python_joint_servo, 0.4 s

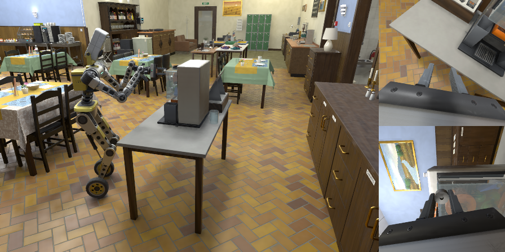R joints 48 -11 -14 92 -47 -63 108, 655 -172 452, 92 -40 0, -8 -19 -98, 31. L joints 32 21 3 125 24 -115 10, 481 289 286, 64 0 -77, -1 -100 0, 39. Torso joints 407. Base. Camera 601 -2385 856, 11 92 -38, 99 -12 0
right.servo_j([0.842, -0.197, -0.242, 1.603, -0.821, -1.105, 1.884])
right.gripper.move(0.031)
left.servo_j([0.552, 0.361, 0.061, 2.179, 0.411, -2.013, 0.170])
left.gripper.move(0.039)
torso.move(0.407)
base.move(0.000, 0.000, 0.000)

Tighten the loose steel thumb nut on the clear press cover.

right.servo_j([0.840, -0.197, -0.242, 1.603, -0.822, -1.104, 1.886])
right.gripper.move(0.045)
